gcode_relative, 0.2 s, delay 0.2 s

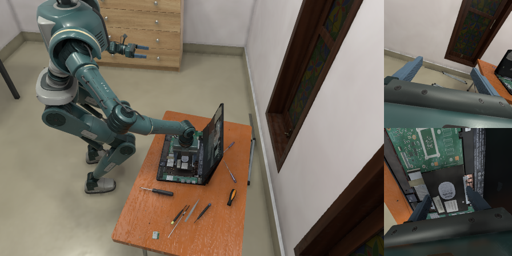R 439 -423 55, 0 0 -100, 96 -29 0, 78. L 357 358 193, 97 -25 -8, -24 -97 8, 110. Base. Camera 232 -1187 1069, 20 67 -71, 97 -24 5

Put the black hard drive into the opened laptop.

T1 G91 G1 X-0.3 Y0.0 Z0.0 A0.0 B0.0 C0.0 S67.9
